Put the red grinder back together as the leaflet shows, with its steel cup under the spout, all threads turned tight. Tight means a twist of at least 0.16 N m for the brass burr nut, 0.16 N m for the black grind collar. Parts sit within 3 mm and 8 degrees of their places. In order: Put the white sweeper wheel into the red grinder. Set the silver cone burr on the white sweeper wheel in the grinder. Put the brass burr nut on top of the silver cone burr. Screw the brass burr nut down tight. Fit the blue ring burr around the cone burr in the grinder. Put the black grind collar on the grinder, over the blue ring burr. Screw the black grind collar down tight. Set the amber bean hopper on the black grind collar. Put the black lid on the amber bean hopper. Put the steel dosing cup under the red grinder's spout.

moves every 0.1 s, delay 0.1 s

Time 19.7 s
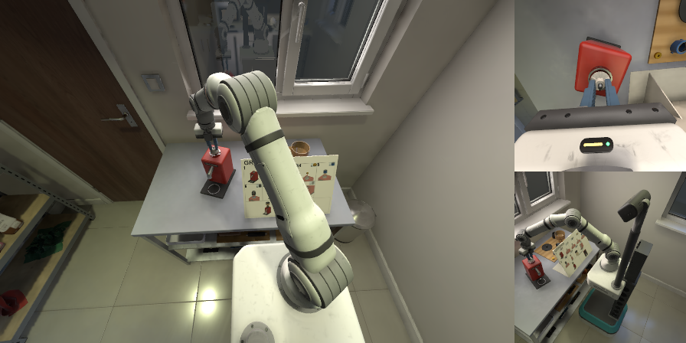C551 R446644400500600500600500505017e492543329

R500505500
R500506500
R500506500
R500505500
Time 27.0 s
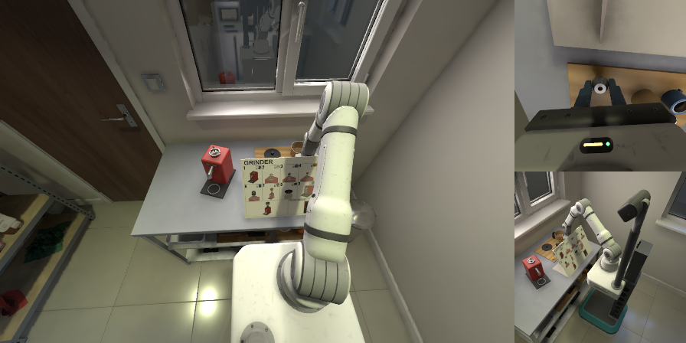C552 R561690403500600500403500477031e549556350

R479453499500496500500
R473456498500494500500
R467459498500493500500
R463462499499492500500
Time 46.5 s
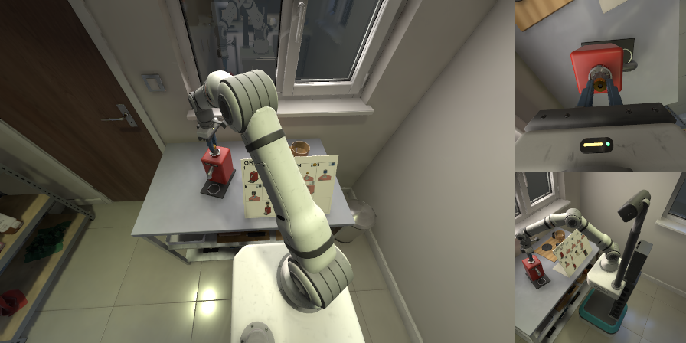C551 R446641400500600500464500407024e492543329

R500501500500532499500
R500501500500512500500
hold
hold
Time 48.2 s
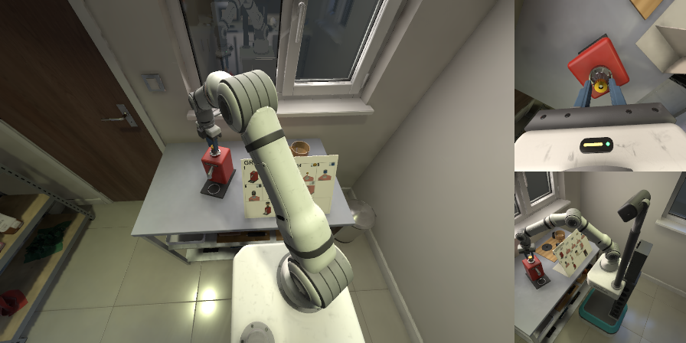C552 R446641400500600500580500440032e492543329

R500499499500448500500
R501500500500448500500
R501500500499448500500
R500500500499448500500
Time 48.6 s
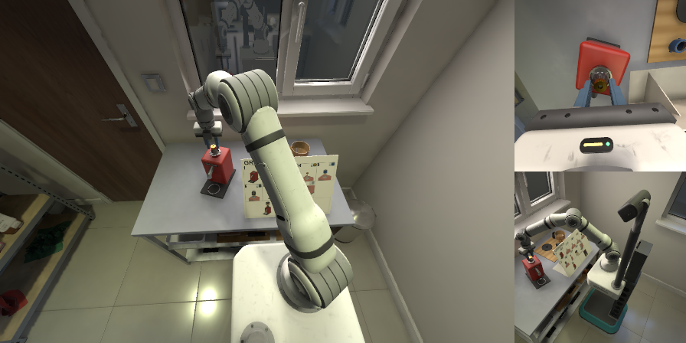C551 R446641400500600501599500514032e492542329

R500500500500448500500
R500500500500448500500
R500500499500448500500
R500500500500448500500
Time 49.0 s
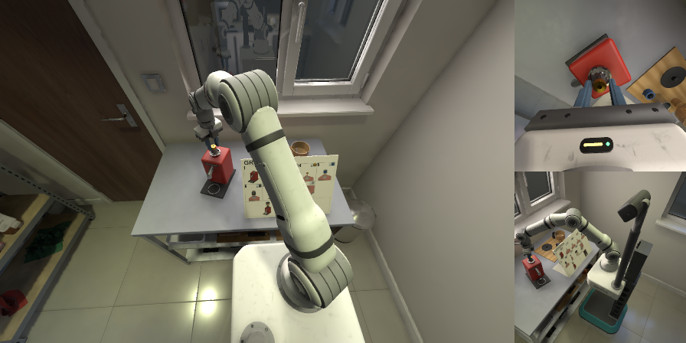C551 R446641400500600500561500580032e492543329

R500499500500448500500
R500499500500448500500
R500500500500448501500
R500500500500448501500
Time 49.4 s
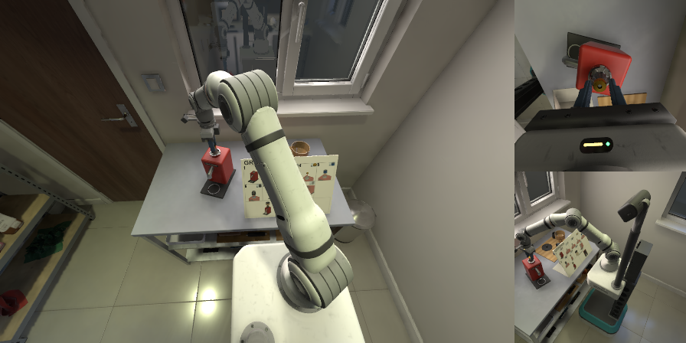C552 R446641400500600500487500599032e492543329

R500500500500452500486
R500500499500469500500
R500500499500491500500
R500499500500519500500
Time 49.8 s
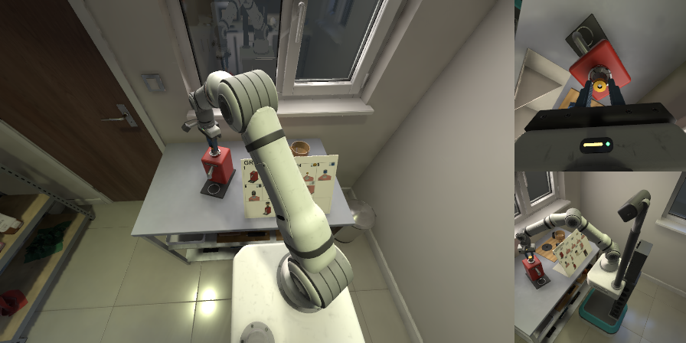C552 R446641400500600500430500571025e492543329

R500499500500541500500
R500499500500551500500
R500499500500552499492
R500499500500552499500
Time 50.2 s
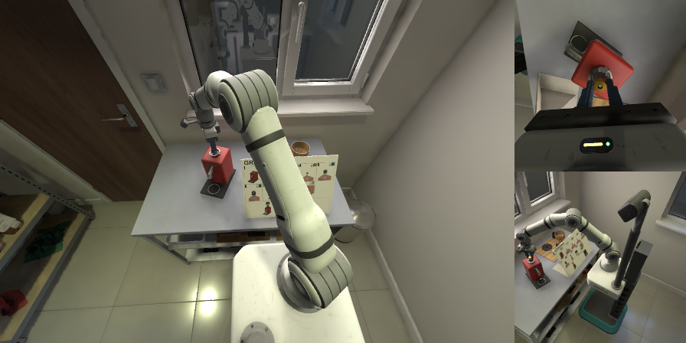C552 R446641400499600500471500596024e492543329

R500499501500552500500
R500499501501553500500
R500499501501553500500
R500499501500552500500
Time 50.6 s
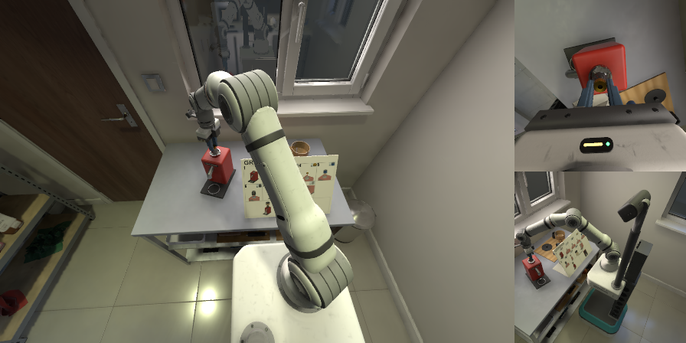C551 R446642400500600500547500588024e492543329

R500499501500552500500
R500499501501552500500
R500499501501553499500
R501499501500553499500
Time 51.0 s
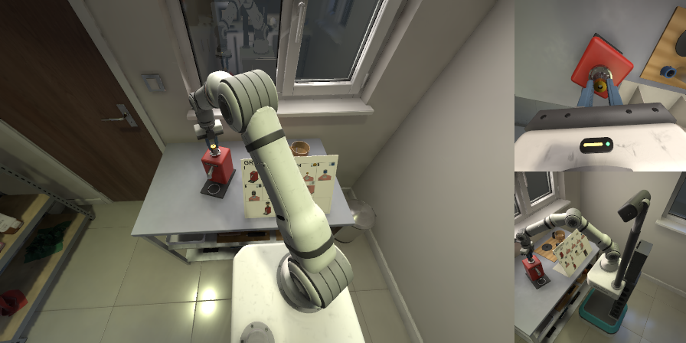C551 R446642400500600500596500529024e492543329

R501499501500552500500
R501499501500552500500
R501499501500552499500
R501499501500553499500
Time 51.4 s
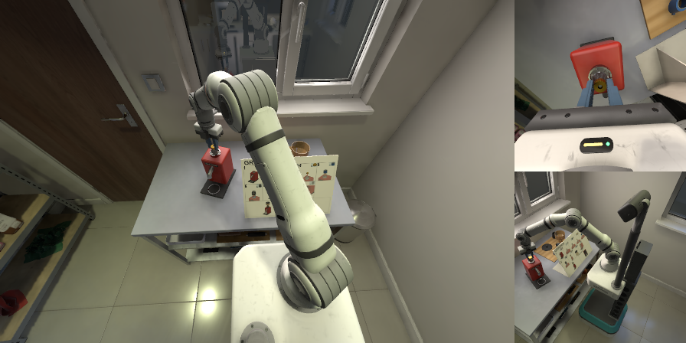C551 R446642400500600500588500453024e492543329

R501499501501553499500
R501499501501552500500
R501500501500552500500
R501500501500552500500
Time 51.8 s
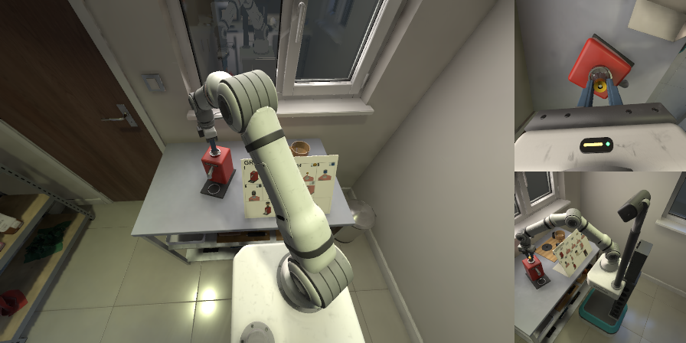C551 R446642400500600500529500404024e492543329

R501500501500552499500
R501499500500553499500
R501499500500549500500
R501499500501531500500
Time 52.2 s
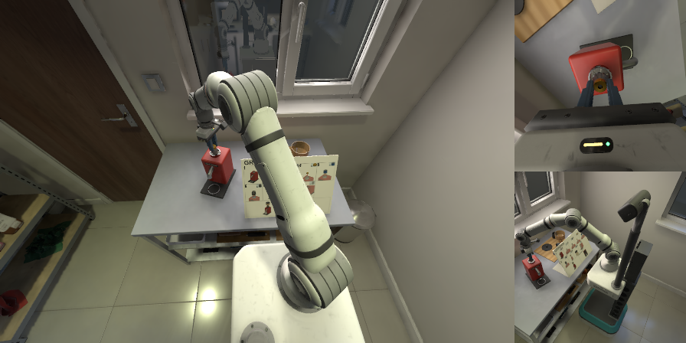C552 R446642400500600499453499412024e492543329

hold
hold
hold
R501499500500499500510
R501499500500496500508
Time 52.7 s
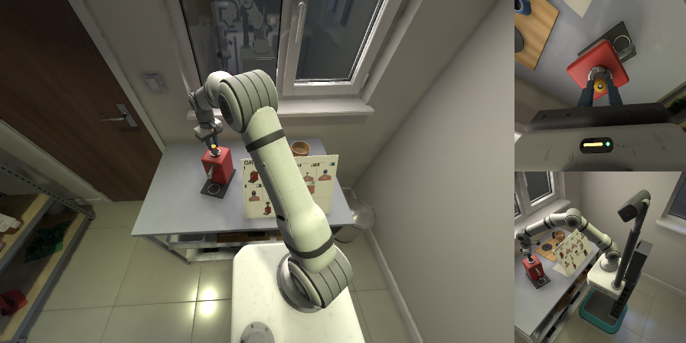C552 R446642400500600500431500428024e492543329

R501499500500478499500
R500500500500458500500
R499501500500449500500
R500500500500448500500
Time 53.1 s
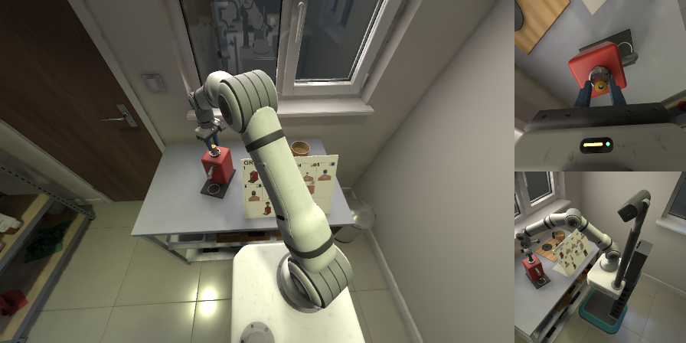C551 R446642400500600500458500409032e492543329

R500499500500448500500
R500499500500448500500
R500500500500448500500
R500500499500448500500
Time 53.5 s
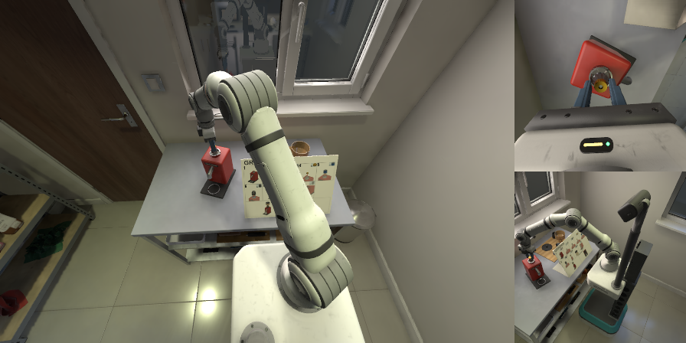C552 R446641400500600500534500406032e492543329

R500500499499448500500
R500500500499448500500
R500500500500448500500
R500499500500448501500
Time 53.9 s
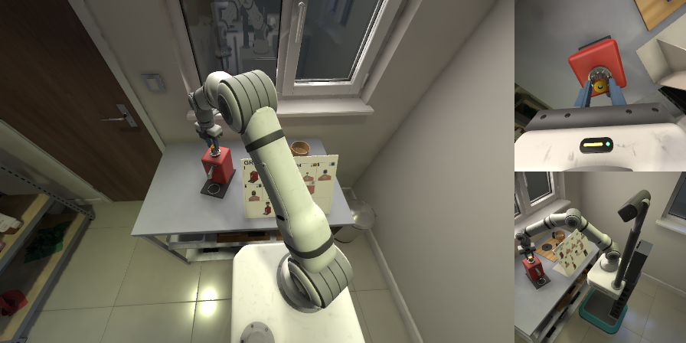C551 R446642400500600500590500457032e492543329

R500499500500448500500
R501500500500448500500
R500500500500448500500
R500500500500448500500
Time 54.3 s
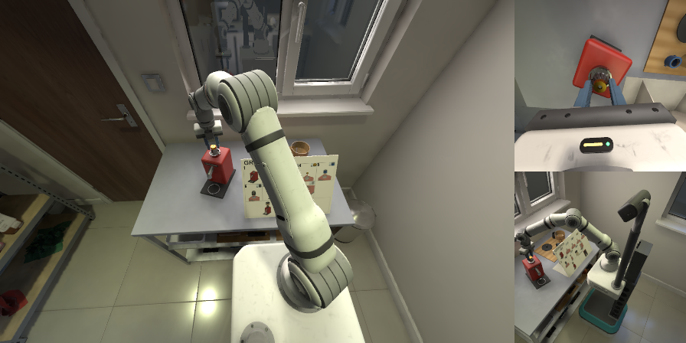C552 R446642400500600500594500533032e492543329

R500500499500448500500
R500500499500448500500
R500499500500448500500
R500499500500448500500
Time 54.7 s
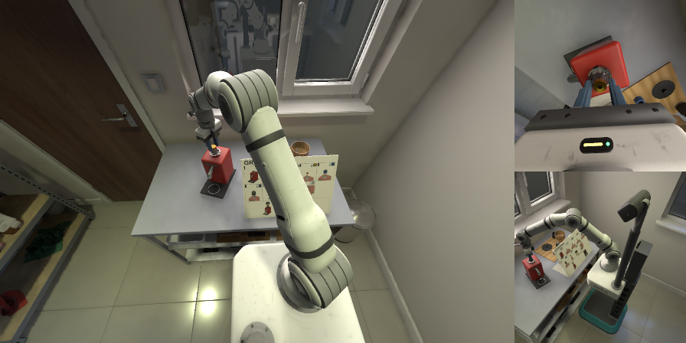C552 R446642400500600501544500590032e492543329

R500500500500449500500
R500500500500449500500
R500500500500448500500
R500500500500451500486
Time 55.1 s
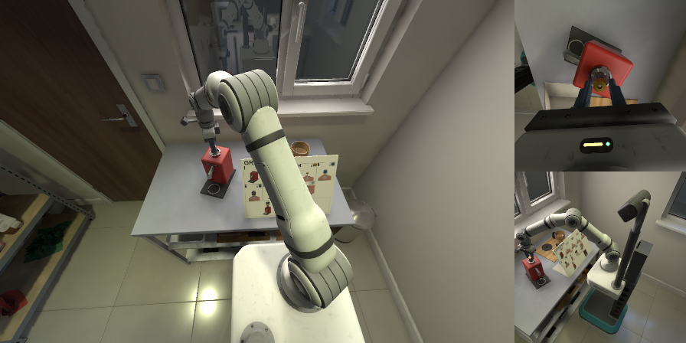C551 R446642400500600500469500595032e492543329

R500500500500468500500
R500500499500491500500
R500500500500519500500
R500500500500541500500
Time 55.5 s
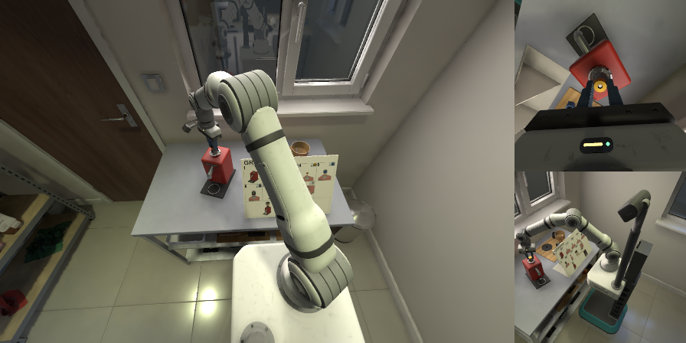C551 R446642400500600500429500571024e492543329

R500500500500551500500
R500500500500553500492
R500500500500552500500
R500500501500552500500
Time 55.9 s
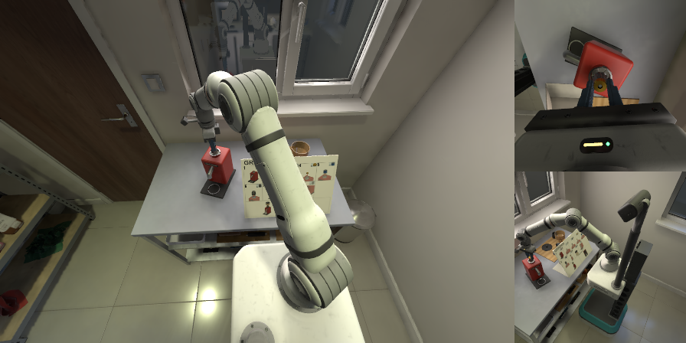C551 R446642400500600500490500600024e492543329

R500500501500553499500
R500500501500553499500
R500500501500552500500
R500500501501552500500
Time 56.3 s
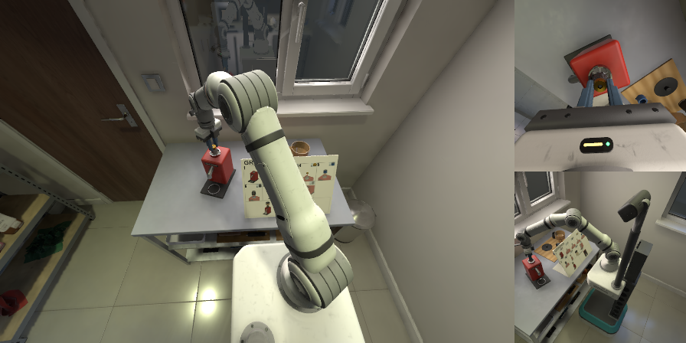C551 R446642400500600500564500577024e492543329

R500500501501552500500
R500500501501552500500
R500500501500553499500
R501500501500553499500
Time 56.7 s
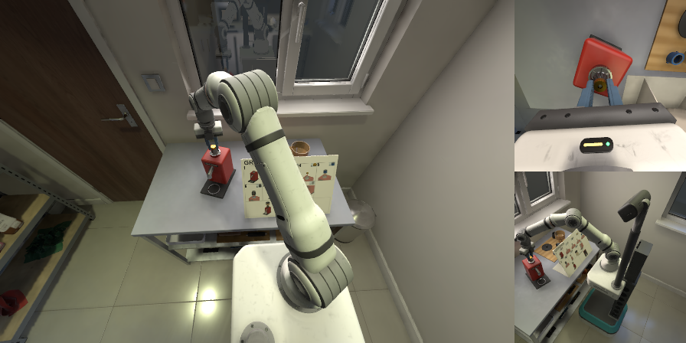C551 R446642400500600500599500510024e492543329

R501500501500552500500
R501500501501552500500
R501500501501552499500
R501500501500553499500
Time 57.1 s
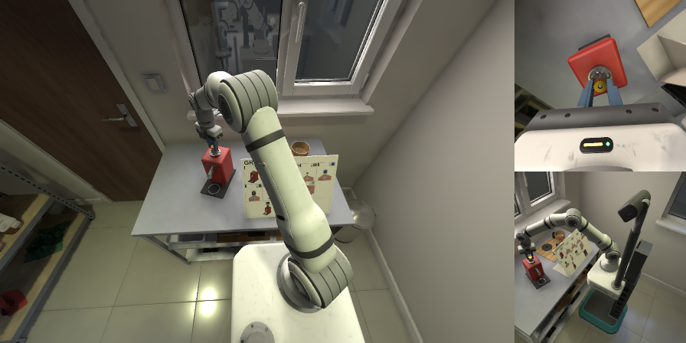C551 R446642400500600500577500437024e492543329

R501500501500553500500
R501500501500552500500
R501500501500552499500
R501500501500552499500
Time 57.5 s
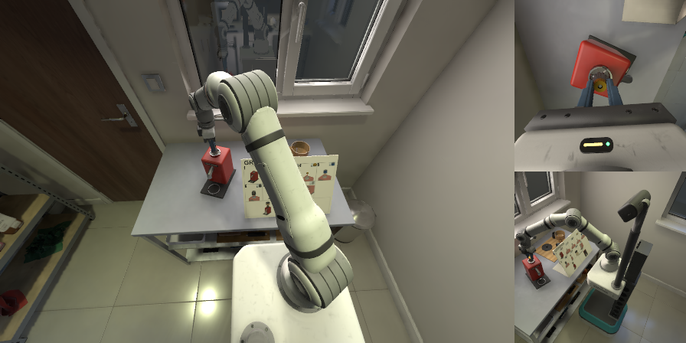C551 R446642400500600500510500400024e492543329

R501500500500552500500
R501499500500549500500
R501499500500531499500
R501499500500511500500
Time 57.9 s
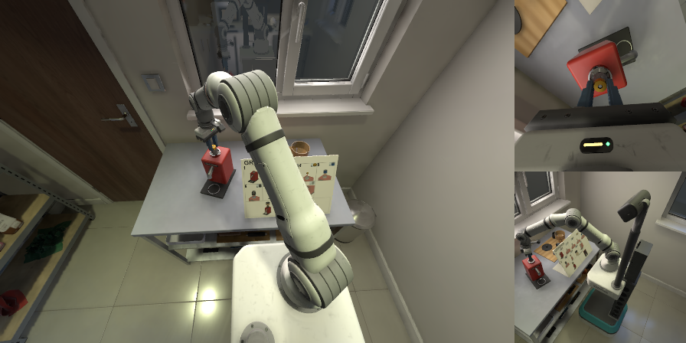C552 R446642400500600500438500421024e492543329

R501499500500502500500
hold
hold
R501499500500499500510
R501499500500495500508
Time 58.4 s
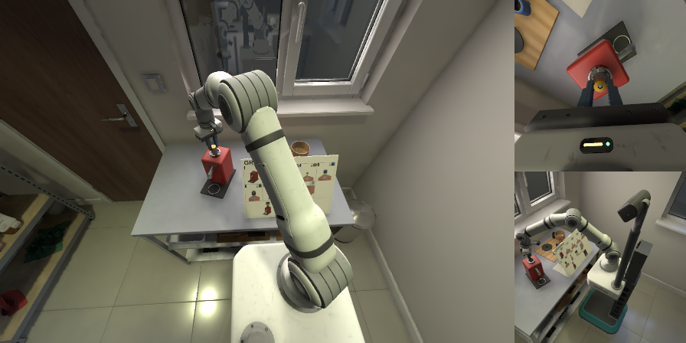C552 R446642400500600500431500428024e492543329

R501499500500476500500
R501499500500455500500
R500500500500446500500
R499500500500445500500
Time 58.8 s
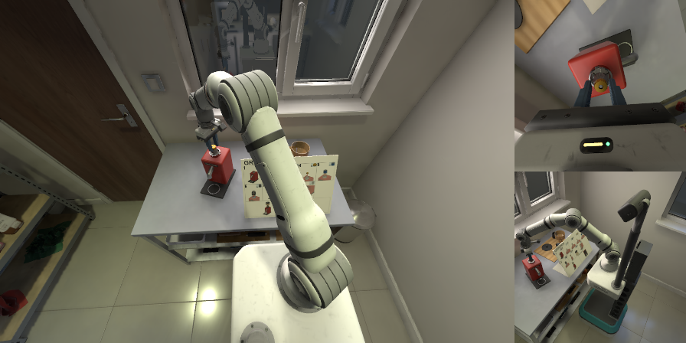C552 R446642400500600500459500409032e492543329

R500500500500445500500
R500500500500444500500
R500500499500444500500
R500500499500445500500
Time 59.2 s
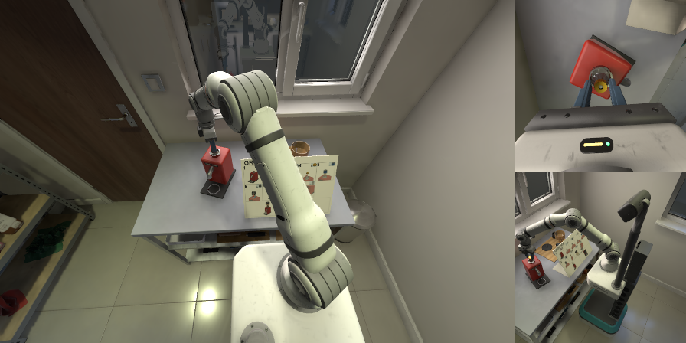C552 R446642400500600500540500408032e492543329

R500499500500445500500
R500499500499444500500
R500500500499444500500
R501501500500445500500
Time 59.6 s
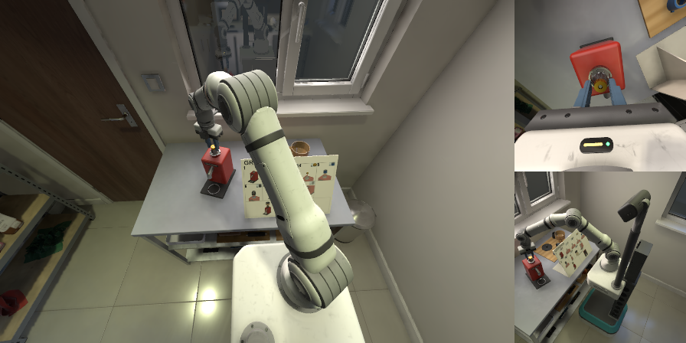C551 R446642400500600500595500468032e492543329

R501500500500445500500
R500499500500445500500
R500500500500445500500
R500500499500444500500
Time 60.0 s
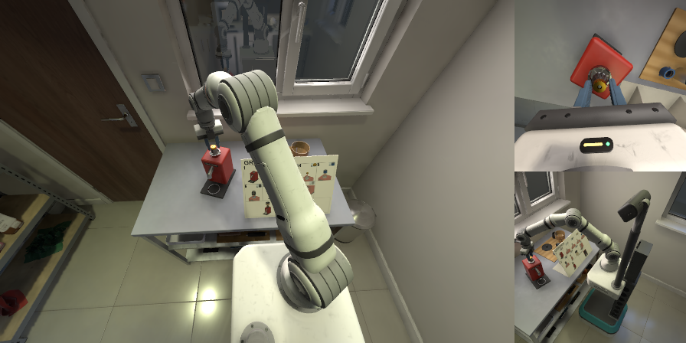C551 R446642400500600501588500548032e492543329

R500499499499444500500
R500499500499445500500
R500500500500445500500
R500500500500448501481
